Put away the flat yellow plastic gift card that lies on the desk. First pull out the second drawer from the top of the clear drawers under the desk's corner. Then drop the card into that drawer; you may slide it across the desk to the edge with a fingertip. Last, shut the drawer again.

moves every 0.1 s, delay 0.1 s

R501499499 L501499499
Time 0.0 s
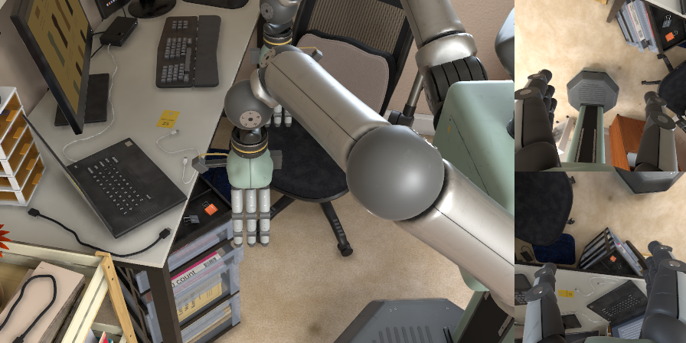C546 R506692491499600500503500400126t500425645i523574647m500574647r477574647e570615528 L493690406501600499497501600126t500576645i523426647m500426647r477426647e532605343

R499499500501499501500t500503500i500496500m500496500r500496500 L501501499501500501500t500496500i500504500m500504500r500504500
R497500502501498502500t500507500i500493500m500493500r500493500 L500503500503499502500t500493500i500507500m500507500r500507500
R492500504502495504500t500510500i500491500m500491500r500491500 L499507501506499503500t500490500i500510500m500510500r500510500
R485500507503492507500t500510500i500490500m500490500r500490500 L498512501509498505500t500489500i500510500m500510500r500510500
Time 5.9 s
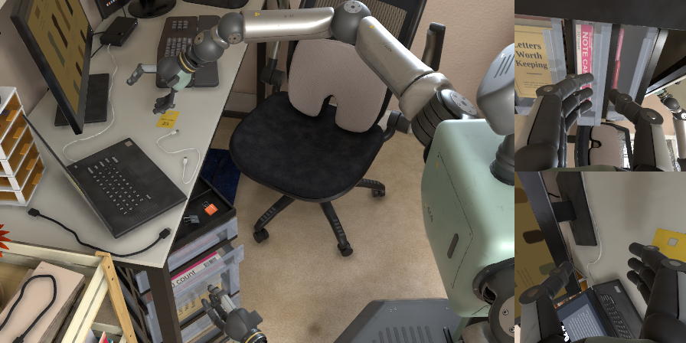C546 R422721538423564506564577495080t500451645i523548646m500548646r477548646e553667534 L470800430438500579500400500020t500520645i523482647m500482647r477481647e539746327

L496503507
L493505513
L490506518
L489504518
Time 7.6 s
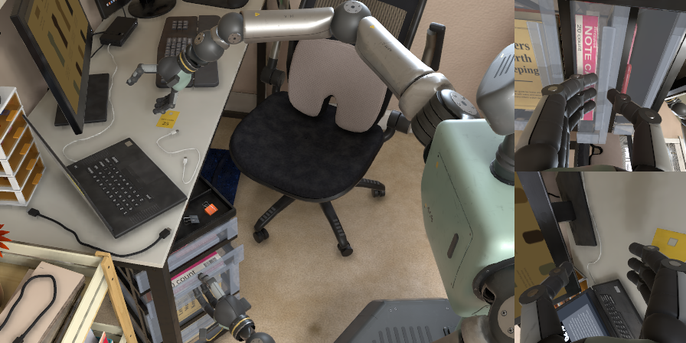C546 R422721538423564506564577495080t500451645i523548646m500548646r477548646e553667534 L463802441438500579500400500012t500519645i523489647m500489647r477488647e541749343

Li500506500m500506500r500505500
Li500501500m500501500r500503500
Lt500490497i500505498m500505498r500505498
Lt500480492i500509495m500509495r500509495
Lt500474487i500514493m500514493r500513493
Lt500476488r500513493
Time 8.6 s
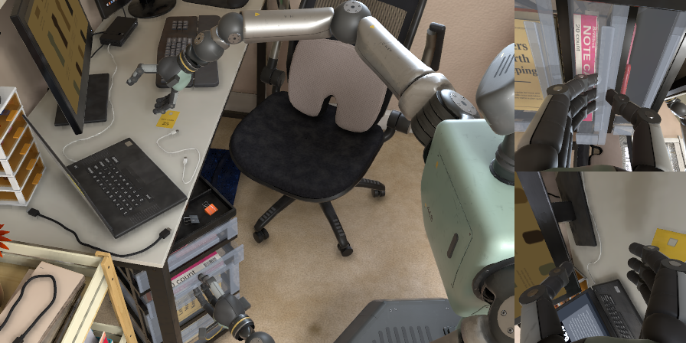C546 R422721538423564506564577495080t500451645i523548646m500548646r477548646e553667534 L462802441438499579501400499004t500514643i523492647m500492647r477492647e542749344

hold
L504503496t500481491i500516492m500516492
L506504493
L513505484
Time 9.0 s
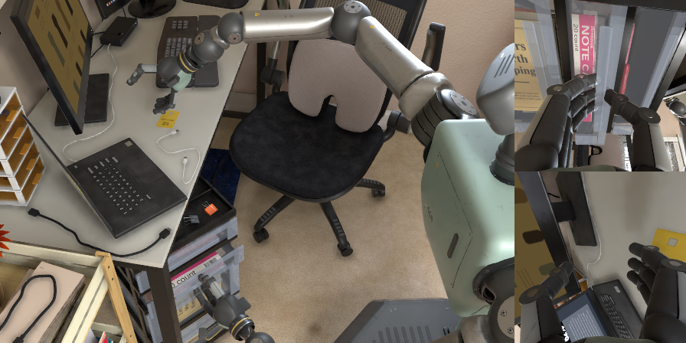C546 R422721538423564506564577495080t500451645i523548646m500548646r477548646e553667534 L463802440439498579502400499003t500514642i523492647m500492647r477492647e542749344

L522505474t500480490i500514493m500514493r500514493
L531505462
R503495497 L500497500500500500500
Lt500487494i500508497m500513495r500508497
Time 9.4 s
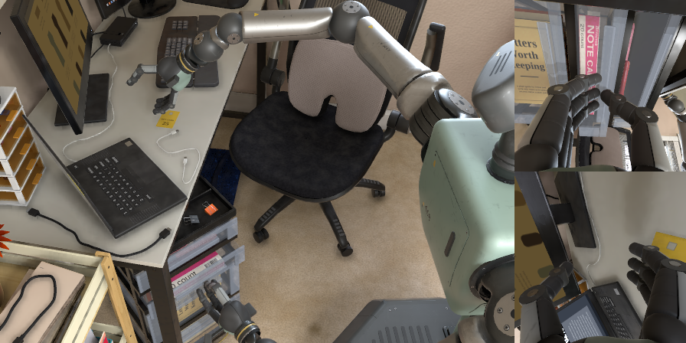C546 R422721538423564505564577496080t500451645i523548646m500548646r477548646e553667534 L469804431438500578500400500000t500505639i523502642m500494646r477502642e542749336

Lm500514494
R500502503 L500502499m500515494
R501497500 L500498502t500489495i500502500m500517493r500502500
Lt500489494m500516493
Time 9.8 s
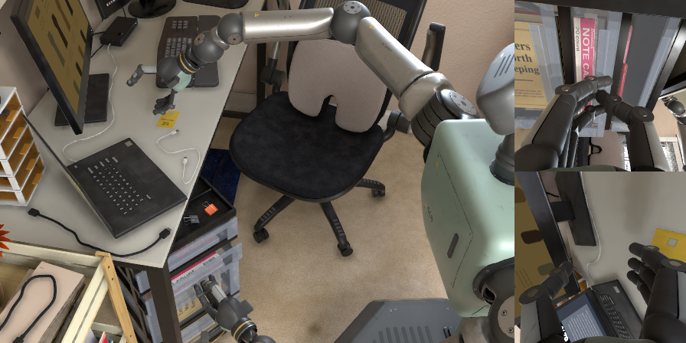C546 R422722538423564506564577495080t500451645i523548646m500548646r477548646e553667534 L464801439439498579501400499000t500502639i523507641m500492647r477507641e541749341

L501499500t500494497i500496502m500511495r500496502
L502499499t500508502i500484504m500499498r500484504
L502500499t500518505i500480505m500489500r500480505
R501498499 L502500498t500518504i500482503m500489500r500482503
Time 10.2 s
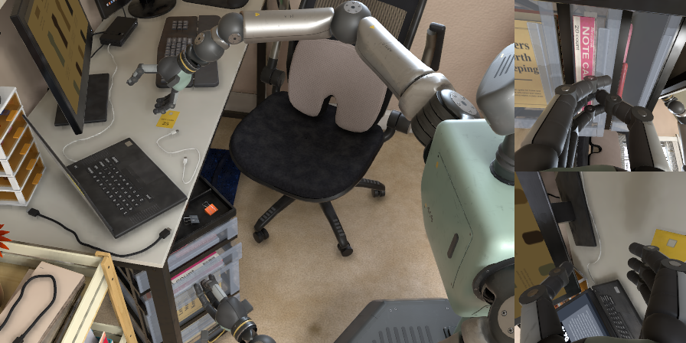C546 R422722538423564506564577495080t500451645i523548646m500548646r477548646e554667534 L464801439439498579501400499000t500505640i523499644m500491647r477499643e541749341

L502500498499500500500t500513503i500486502r500486502
Lt500507502
Lt500503501
hold
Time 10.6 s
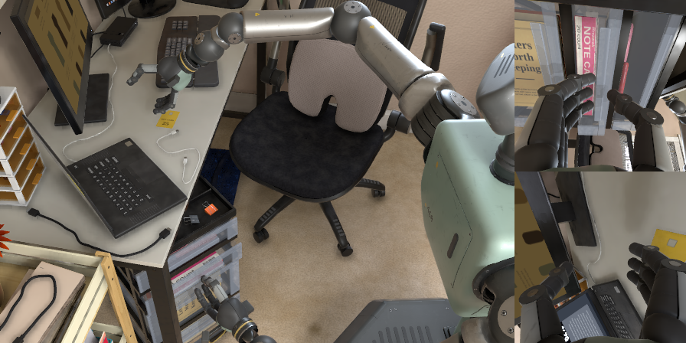C546 R422722538423564506564577495080t500451645i523548646m500548646r477548646e553667534 L464802438439499579501400500021t500520644i523483646m500481647r477482646e541749340

Lt500500501m500501499
hold
L500499501
L498499503
L496499506
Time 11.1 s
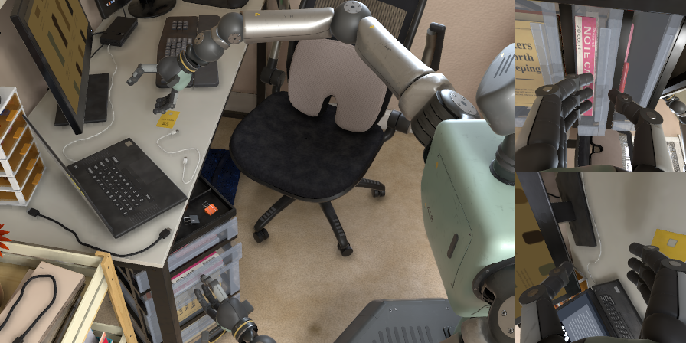C546 R423722538423564506564577495080t500451645i523548646m500548646r477548646e554667534 L464802439439499579501400500021t500521645i523482646m500482646r477481646e541749341

L493499509
L494499508
L496498506
L498499502
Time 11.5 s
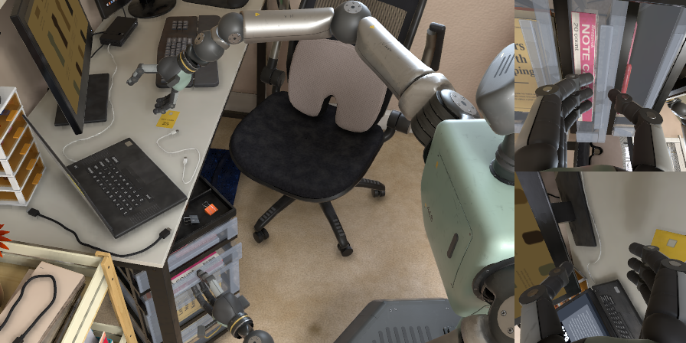C546 R423722538423564506564577495080t500451645i523548646m500548646r477548646e554667534 L461802442439499579501400500021t500521645i523482646m500482646r477481646e542749346

L500499501500500499500
hold
Lt500498499i500501500r500501500
Lt500494499i500505500m500504500r500504500
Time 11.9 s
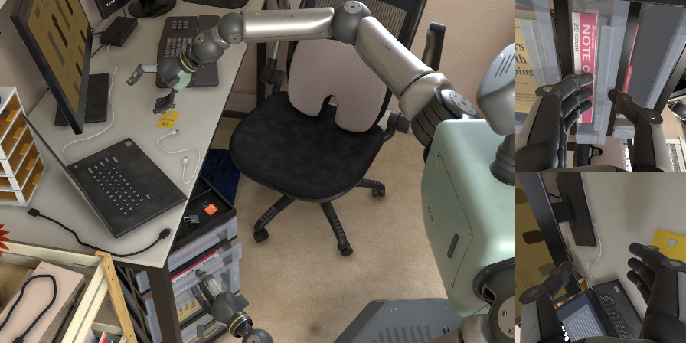C546 R423722538423564506564577495080t500451645i523548646m500548646r477548646e554667534 L461802443439500579500400500020t500520645i523482646m500482646r477482646e542749346

hold
Lt500499500i500505500r500504500
Lt500501500i500505500m500504500r500505500
Li500505500m500504500
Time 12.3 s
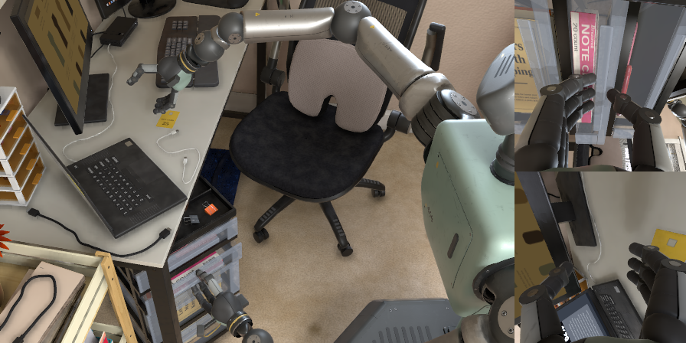C546 R423722538423564506564577495080t500451645i523548646m500548646r477548646e553667534 L461802443439500579500400500015t500520645i523487647m500486646r477486646e542749346

Li500505500m500504500r500505500
Li500505500m500504500r500505500
L500498500i500500499m500504500r500505500
Lt500496499i500503499m500501500r500502499
Lt500486495i500507497m500505498r500506497
Lt500477490i500513495m500510495r500511495
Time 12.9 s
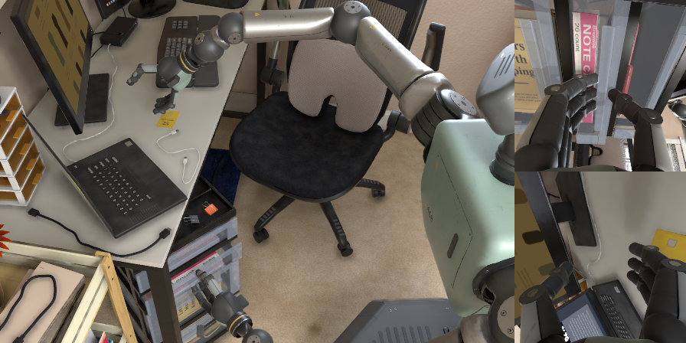C546 R423722538423564506564577495080t500451645i523548646m500548646r477548646e554667534 L461802443439500579500400500012t500520645i523490647m500490647r477490647e542749346

Lt500474487i500515493m500513494r500513494
hold
Lt500475488r500514493
hold
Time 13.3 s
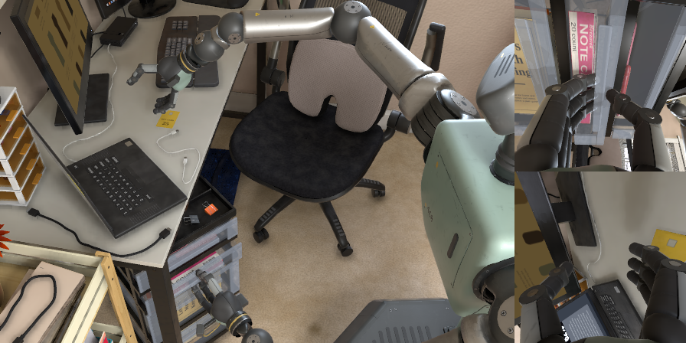C546 R423722538423564506564577495080t500451645i523548646m500548646r477548646e554667534 L461801443439498579501400499009t500517644i523491647m500490646r477491647e542749347

Lt500476489i500515493
L501501499
L499500502
L496499506
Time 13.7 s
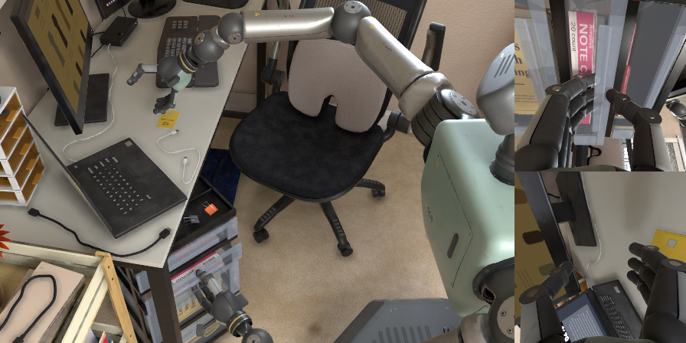C546 R423721538423564506564577495080t500451645i523548646m500548646r477548646e553667534 L461801443438498579501400498008t500517644i523491647m500491646r477491646e542749348

L493497510
L493495513498499499500
L498493512499498499500
R501498499 L504492512499498499500
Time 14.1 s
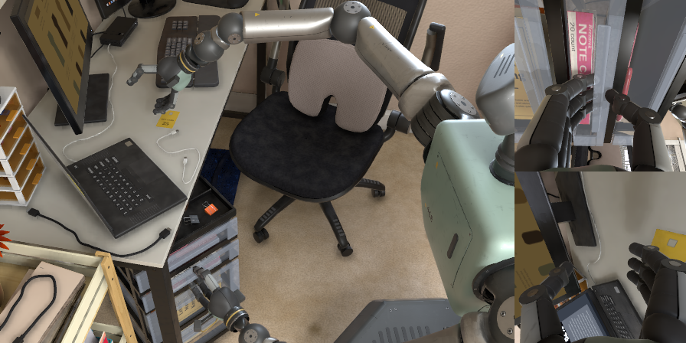C546 R422722538424564506564577495080t500451645i523548646m500548646r477548646e553667534 L458801446437498577501400498008t500516643i523490647m500490646r477490646e543749353

L510492514499497499500t500479490i500517492m500514493
L515492517499497499500
L517493519499498499500t500479490i500517493m500514494r500514494
L514494518499499499500
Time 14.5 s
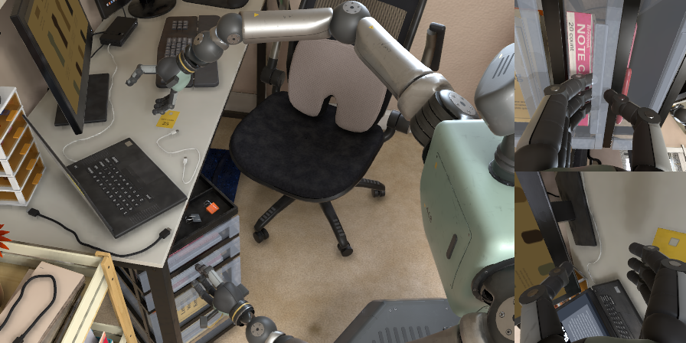C546 R422722538423564506564577495080t500451645i523548646m500548646r477548646e554667534 L462800449432499573501400499008t500514643i523488647m500489647r477490646e544750352

R502498500 L508494513
R500498498
hold
R501498498 L502494505
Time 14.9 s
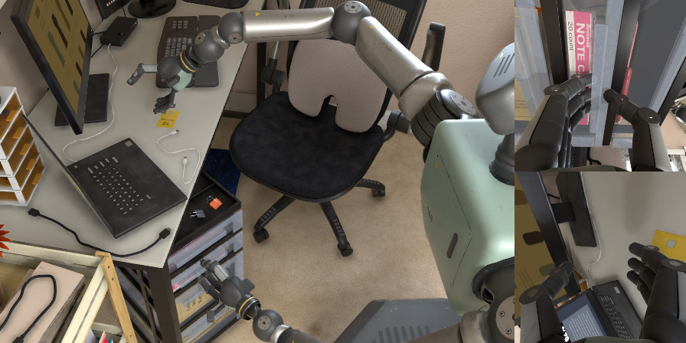C546 R422721538423564506564577495080t500451645i523548646m500548646r477548646e554667534 L463800451431499573501400499008t500514643i523488647m500488647r477489647e545750353

hold
L505494508499499500500
L509494512499497500500
L514494517500497499500
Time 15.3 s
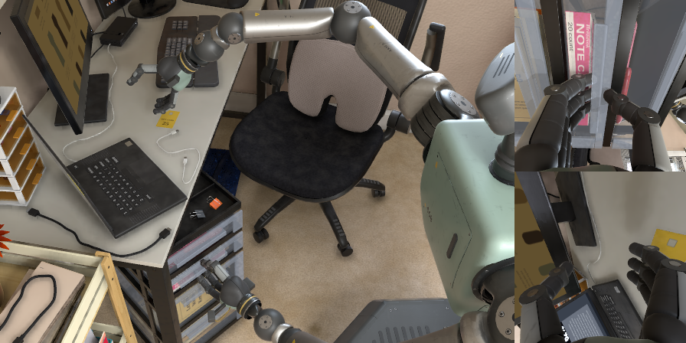C546 R422722538423564506564577495080t500451645i523548646m500548646r477548646e554667534 L463800452429499570502400499008t500514643i523488648m500488647r477490647e546751355

L518494522500497499500
R501498500 L518496522499497499500
L512498516499497499500
R500499498 L511502508
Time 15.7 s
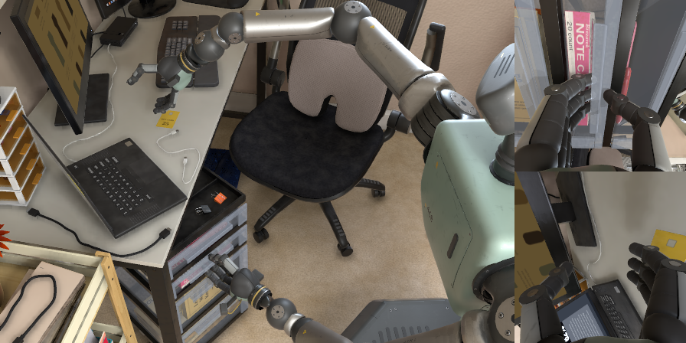C546 R422721539423564506564577495080t500451645i523548646m500548646r477548646e554667534 L469800457425498566502400499007t500514642i523488648m500488647r477490647e550753360

L510506500
R501499499 L516506492
L523506486
L528505482t500478489i500514493m500512494r500512494
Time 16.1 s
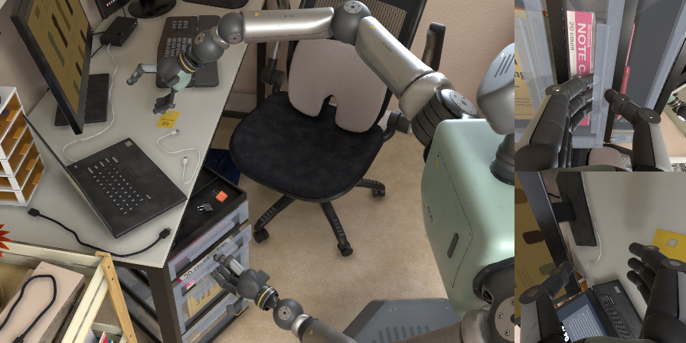C546 R422721538423564506564577495080t500451645i523548646m500548646r477548646e553667534 L474801454424496565503400498007t500515643i523490647m500490646r477492646e551755356

L531505479
L534505477e497502463
L536505476
L536506476
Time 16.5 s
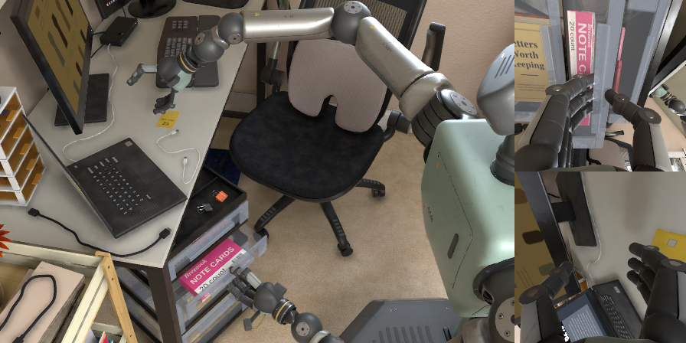C546 R423722538423564506564577495080t500451645i523548646m500548646r477548646e553667534 L484801444424496565503400498007t500516643i523490647m500490646r477492646e551756344

L537506475
L538506475i500513494m500511495r500511495
L538506476
L535506479
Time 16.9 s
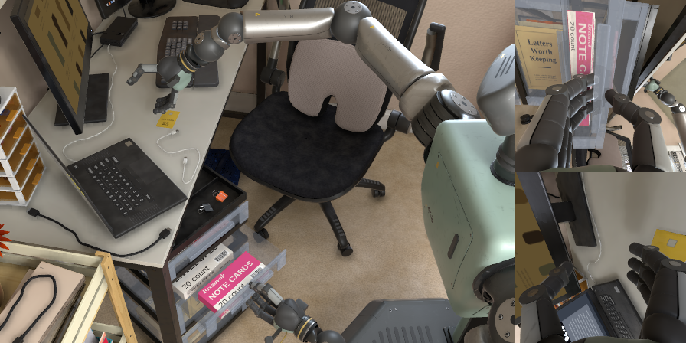C546 R423721538423564506564577495080t500451645i523548646m500548646r477548646e553667534 L498801431424496565503400497007t500516643i523491647m500491646r477492646e554757328

L532506482i500515493m500512494r500512494
L526506488
L519506494
L513506499
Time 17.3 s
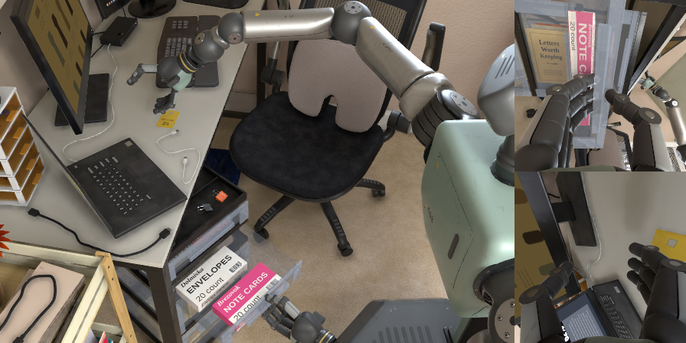C546 R423722538423564506564577495080t500451645i523548646m500548646r477548646e553667534 L506801424424496565503400497007t500516643i523491647m500491646r477492646e557758322

hold
hold
R498504500 L504503502497503497500
R496511501500501500500 L500501501497504497500e488491493
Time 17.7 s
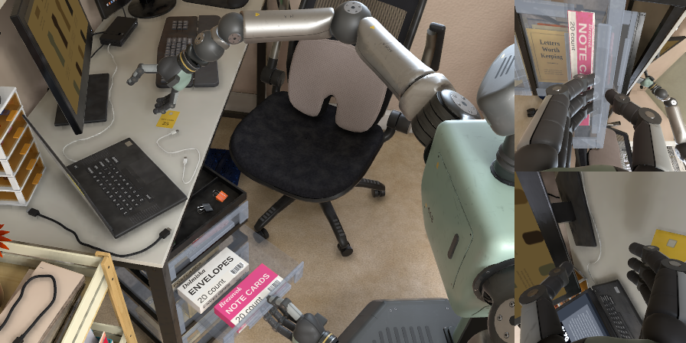C546 R422722538423564506564577495080t500451645i523548646m500548646r477548646e553668534 L506801424425496565503400497007t500516643i523491647m500491646r477492646e557757321

R494518502 L499501501
R494519503
R497516501
R501510500500501500500
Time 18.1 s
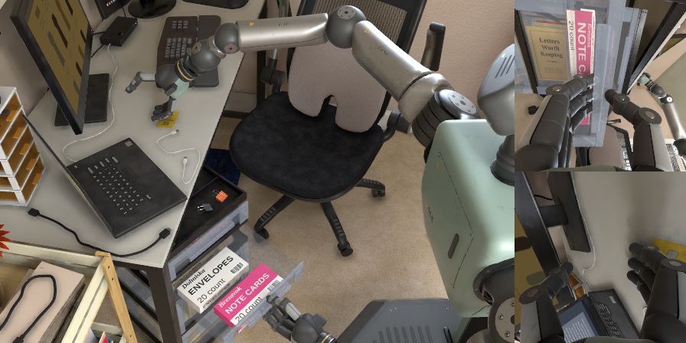C546 R420730540424564506564577495080t500451645i523548646m500548646r477548646e550670532 L506801424426496567503400497007t500516643i523491647m500491646r477492646e555756321

R509504497500502500500
R518502495500502500500
R526501495500502500500e524509514
R531501496e528509515
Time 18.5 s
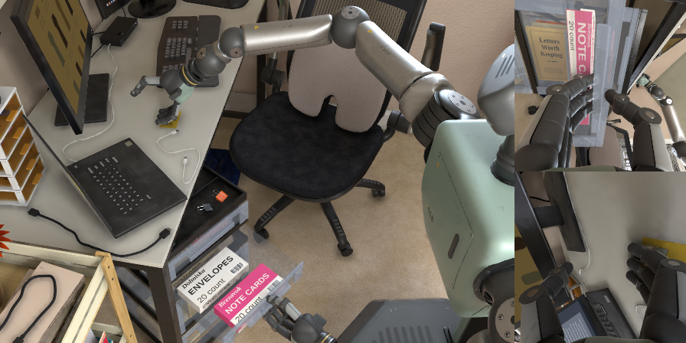C546 R426731538423564508563577493078t500451645i523546646m500546646r477547646e556672536 L506801424426496567503400497007t500516643i523491647m500491646r477492646e555756321

R534501494500498500500i500503500
R534501492500493500500m500503500r500503500
R529501492500487500500
R526501493500483500500i500504500
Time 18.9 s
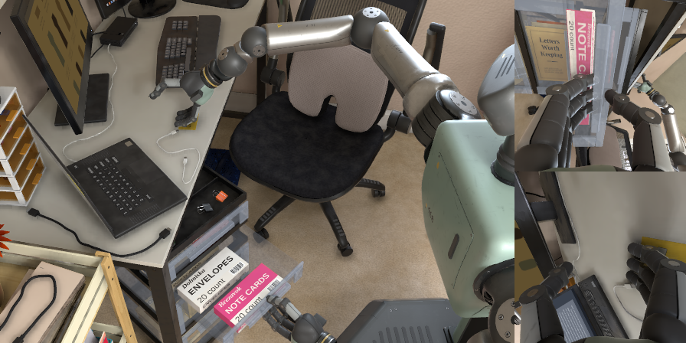C546 R439731535423564501564577499078t500450645i523546646m500547646r477547646e570676542 L506801424426496567503400497007t500515643i523491647m500491646r477492646e555756321

R524501494500482500500m500504500 Lt500479490m500513494r500514493
R524501495500481499500r500503500
R523501496500481499500i500504500r500504500
R523501498500483500500i500504500
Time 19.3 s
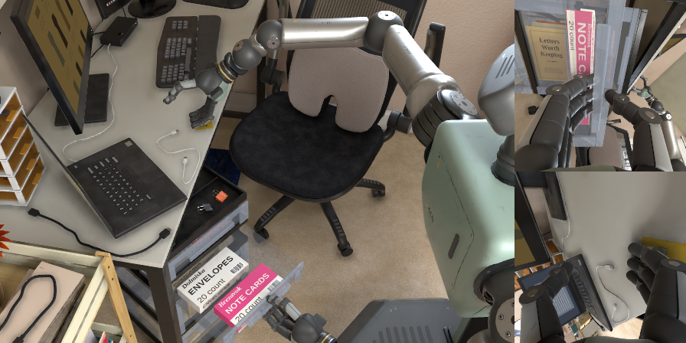C546 R449731532426564481562577516079t500450645i523547647m500547647r477547647e578680544 L506801424426496567503400497007t500516643i523491647m500491646r477492646e555756321

R519501499500486500500i500504500m500504500
R514501500500490500500i500504500
R508501500500495500500i500504500
hold
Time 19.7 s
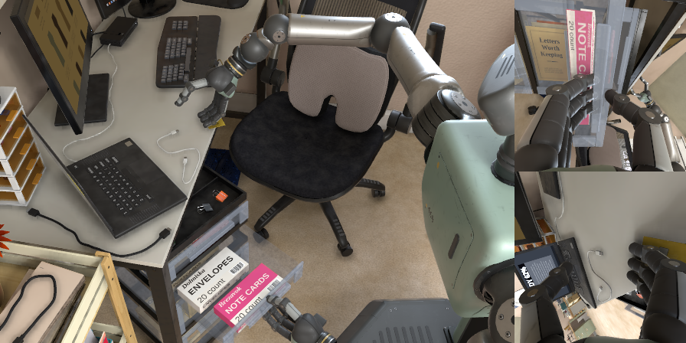C546 R454731532429564470558577526080t500450645i523548647m500548647r477548647e581681544 L506801424426496567503400497007t500516643i523491647m500491646r477492646e555756321

hold
R502502499
R502501499t500502500i500501500m500501500r500500501
R501496499t500505500i500496500m500495500r500495500
R501492498t500509500i500492500m500492500r500492500
R509491498499505502500t500511500i500489500m500489500r500489500
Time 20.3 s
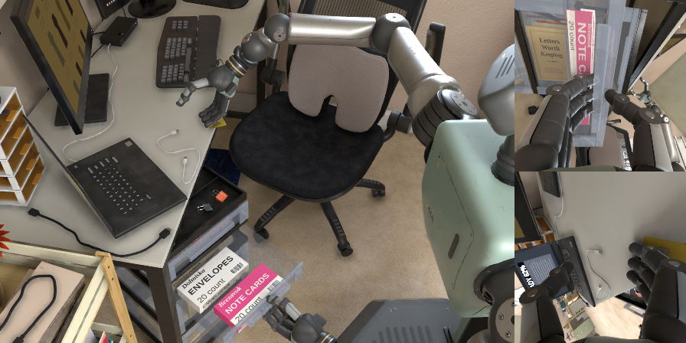C546 R454730532429564470559577526075t500453645i523546647m500546647r477546647e581681544 L506801424426496567503400497007t500516643i523491647m500491646r477492646e555756321

R520495498499511505500i500488500m500488500r500488500
R529498499499515507500t500508500i500488500m500488500r500488500
R533500498498516508500t500509500i500488500m500488500r500488500e549529499
R534501497498517509500t500511500i500488500m500488500r500488500e550530495
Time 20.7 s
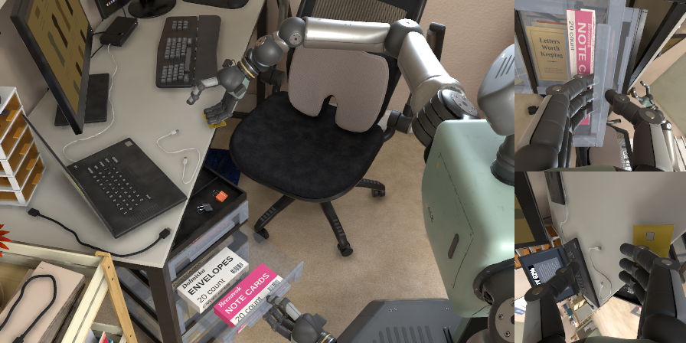C546 R463729532421558482556581515051t500463645i523532647m500532647r477532647e599691545 L506801424426496567503400497007t500516643i523491647m500491646r477492646e555756321

R533503497498517509500t500512500i500488500m500488500r500488500e546529491
R530505498499515510500t500512500i500489500m500493500r500494500e544526488
R526509498499512511500t500511500i500494500m500495500r500494500e540526485
R521515497499509514500t500506500i500496500m500496500e538527482
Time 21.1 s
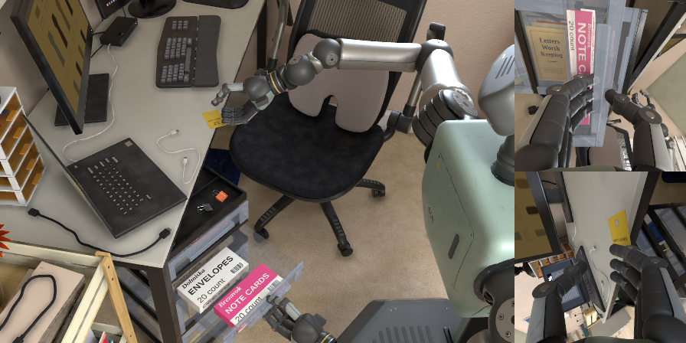C546 R477731531411546501546589501027t500476645i523519647m500520647r477520647e618703540 L506801424426496567503400498007t500516643i523491647m500491646r477492646e555756321

R515519497500506517500t500501500m500499500r500498500e532527481
R510521498501504517500t500504498i500497499m500496499r500497499e522528482
R505520499501503515500t500502500i500500499m500499500r500499500e511529484
R498513500501502510500m500499500r500499500e501520491
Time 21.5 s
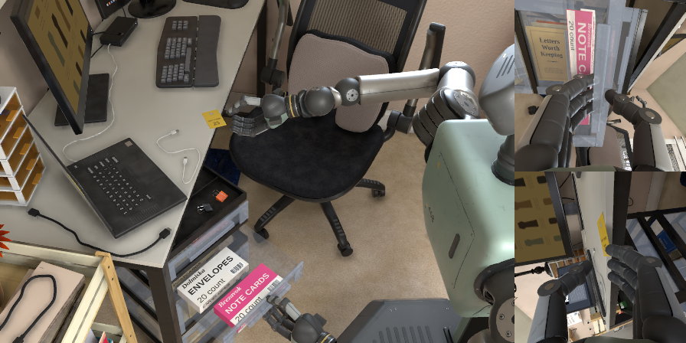C546 R483739531403524509524597498019t500481644i523516646m500517646r477517647e628715532 L506801424426496567502400497007t500516643i523491647m500491646r477492646e555756321

R495507502501501506500i500501500e497519492
R494503505501501504500e500547474
R491502501500500503500e495564461
R487501498500499501500e486545473
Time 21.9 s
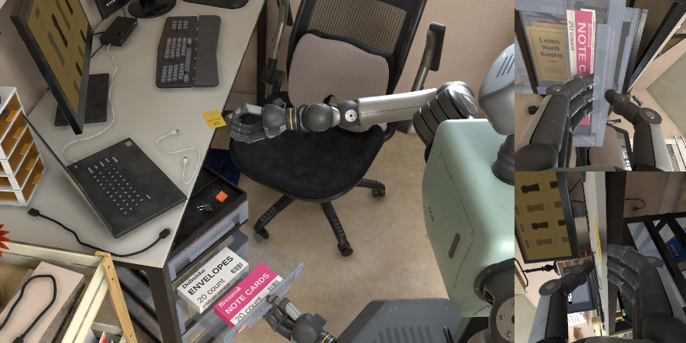C546 R480742532402516512516599498018t500481645i523517646m500517647r477516647e627733522 L506801424426496567503400497007t500516643i523491647m500491646r477492646e555756321

R485500499e483525486
R489499501e485517491
R493498501e489513493
R497498501
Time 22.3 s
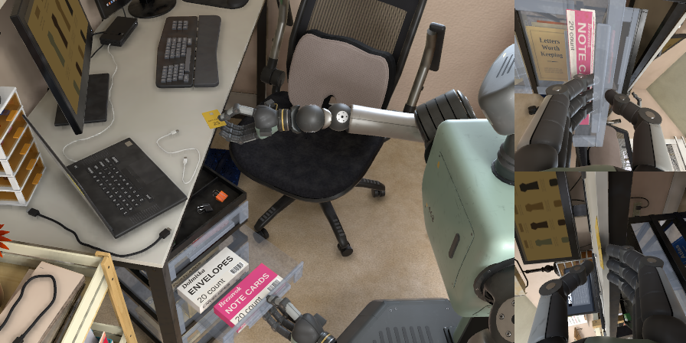C546 R475743532402515511515599499018t500481645i523517646m500517647r477516647e621742517 L506801424426496567503400497007t500516643i523491647m500491646r477492646e555756321

hold
R501499499
Rt500503500i500498501m500497500r500497500
Rt500505500i500496501m500495500r500494500
Rt500505500i500495500m500495500
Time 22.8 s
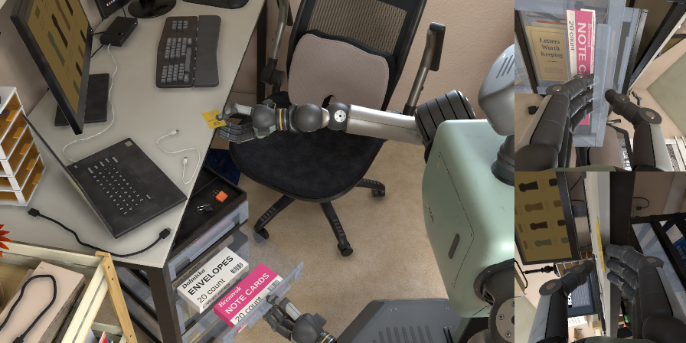C546 R474743532402516511515599499017t500482645i523516646m500516647r477516647e620742517 L506801424426496567503400497007t500516643i523491647m500491646r477492646e555756321

Rt500505500i500494500m500495500r500494500
Rt500505500i500494500m500495500r500494500
Rt500505500i500494500m500495500r500494500
Rt500505500i500494500m500495500r500495500
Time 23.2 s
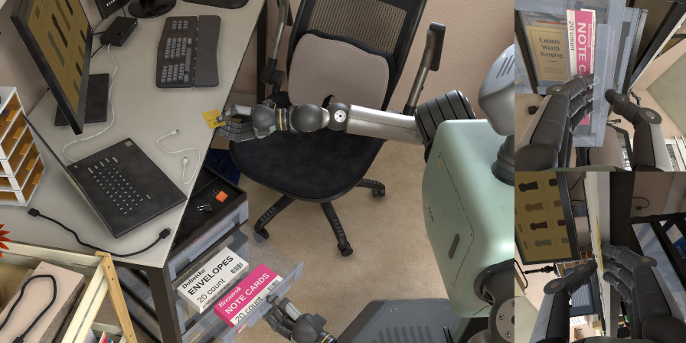C546 R474743532402516511515599499004t500488645i523509647m500509647r477508647e620742517 L506801424426496567503400497007t500516643i523491647m500491646r477492646e555756321

Ri500498500m500498500r500499500
Rt500504498i500498499m500498499r500497499
Rt500506497i500497498m500496498r500496498
Rt500508496i500496498m500495498r500495498
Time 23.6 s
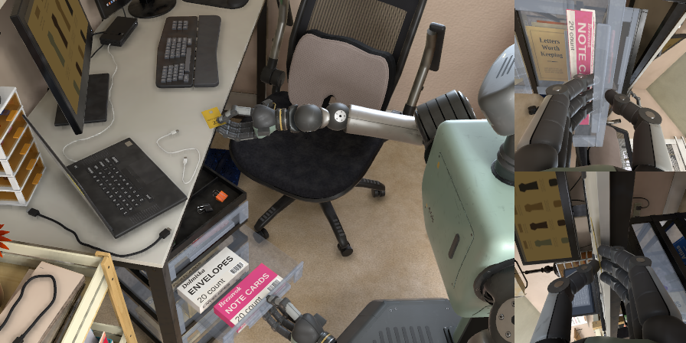C546 R474743532402516511515599499000t500491645i523506647m500508647r477505647e620742517 L506801424426496567503400497007t500516643i523491647m500491646r477492646e555756321

Rm500494498
Ri500497499m500493497
R502498499 Lt500479491r500515492
R506494498e506494503
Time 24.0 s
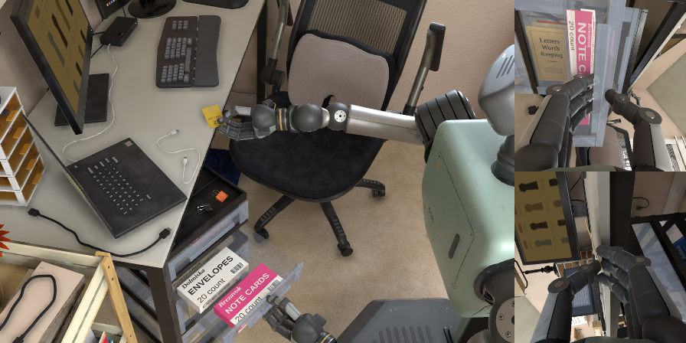C546 R474743532402516511515599499000t500493644i523503646m500507647r477500645e621742517 L506801424426496567503400497007t500516643i523491647m500491646r477492646e555756321

R511490495500499500500e511486508
R515487489500498499500e516475515
R515488479500496498500e516465521
R513493464500492496500e511461523
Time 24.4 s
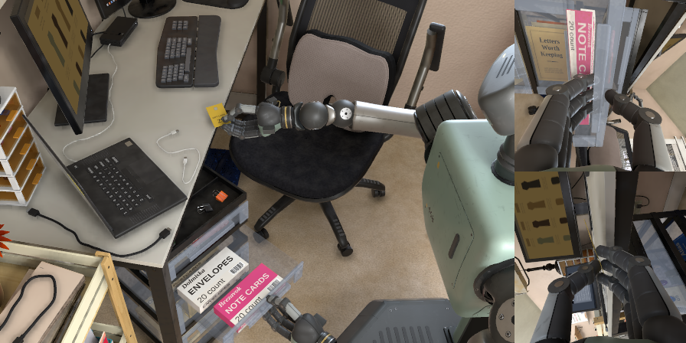C546 R479739529402517509517599499000t500493644i523503646m500507647r477500645e627731523 L506801424426496567503400497007t500516643i523491647m500491646r477492646e555756321

R511498454501489494500e505472517
R510499450501487493500e500483511
R510500450501487494500e497486509
R510500449501488494500e493486510
